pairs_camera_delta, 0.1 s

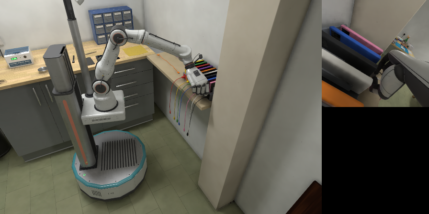R 265 -79 1405, 13 78 62, 48 50 -73, 1, tips 25 50 155, 26 81 157, 9 64 89, -15 61 80, -31 59 72. Base. Camera 1728, -1 -79 -61

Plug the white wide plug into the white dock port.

position x=+1 y=+1 z=-1 grip=-1 thumb thumb_x=+1 thumb_y=+8 thumb_z=-4 index index_x=+2 index_y=-8 index_z=-4 middle middle_x=+0 middle_y=+0 middle_z=+0 ring ring_x=+0 ring_y=+0 ring_z=+0 little little_x=+1 little_y=+0 little_z=+0 | base forward=+0 left=+0 turn_left=+0.0
